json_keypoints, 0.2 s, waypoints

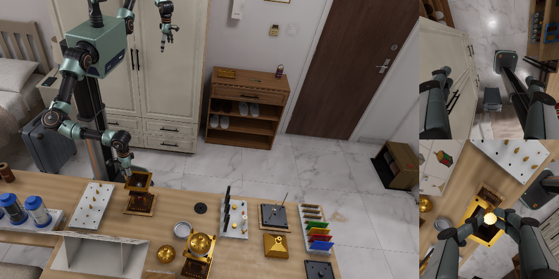R 411 -513 266, 0 0 -100, -73 68 0, 16, tips 0 -17 145, 12 16 147, -12 17 146. L 314 325 581, 0 0 -100, 0 -100 0, 126, tips 0 75 145, 12 -74 147, -12 -74 147. Base. Camera 938 -1327 1377, -12 73 -67, 97 24 9
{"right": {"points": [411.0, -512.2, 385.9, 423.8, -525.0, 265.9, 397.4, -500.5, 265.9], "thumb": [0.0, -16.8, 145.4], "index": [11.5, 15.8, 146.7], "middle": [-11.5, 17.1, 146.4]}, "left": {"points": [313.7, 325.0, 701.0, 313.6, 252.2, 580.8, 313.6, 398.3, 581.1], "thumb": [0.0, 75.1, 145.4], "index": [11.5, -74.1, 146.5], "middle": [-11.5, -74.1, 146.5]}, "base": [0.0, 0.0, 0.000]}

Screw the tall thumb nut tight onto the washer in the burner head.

{"right": {"points": [443.3, -491.1, 378.7, 451.5, -497.7, 258.7, 434.0, -485.4, 258.7], "thumb": [0.0, -7.7, 142.1], "index": [11.5, 8.5, 144.2], "middle": [-11.5, 11.1, 144.6]}, "left": {"points": [314.2, 325.3, 700.8, 314.1, 252.3, 580.7, 314.1, 398.4, 580.9]}, "base": [0.2, 0.0, 0.000]}
